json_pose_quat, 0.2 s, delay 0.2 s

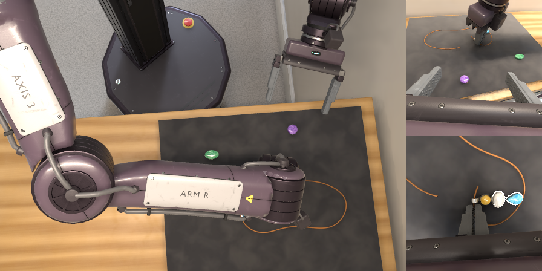R 547 -112 25, 17 -1 -99, -5 -100 0, 2. L 446 52 104, 50 -70 -52, -81 -58 0, 110. Base. Camera 433 -218 840, -9 10 -99, 67 74 2
{"right": {"position": [0.547, -0.112, 0.025], "rotation": [0.004, 0.996, -0.023, 0.084], "gripper": 0.002}, "left": {"position": [0.446, 0.052, 0.104], "rotation": [0.226, 0.774, -0.398, 0.437], "gripper": 0.110}, "base": [0.000, 0.000, 0.000]}

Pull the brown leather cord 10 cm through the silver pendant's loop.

{"right": {"position": [0.546, -0.113, 0.027], "rotation": [0.003, 0.996, -0.023, 0.088], "gripper": 0.007}}
